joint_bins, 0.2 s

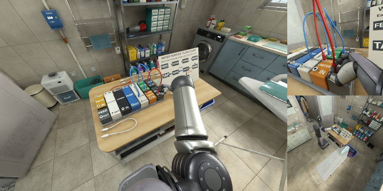R joints 103 31 -36 63 -81 92 107, 510 -368 848, 5 84 -54, 100 0 9, 1, tips 19 31 90, 15 50 93, 5 38 53, -8 36 47. Torso joints 702. Base. Head -28 48. Camera 121 -37 1373, 59 -32 -74, -47 -88 0

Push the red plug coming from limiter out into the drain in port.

129 127 128 132 128 128 126 2 128 128 128 128 128 128 128 128 128 128 128 128 128 128 128 128 128 128
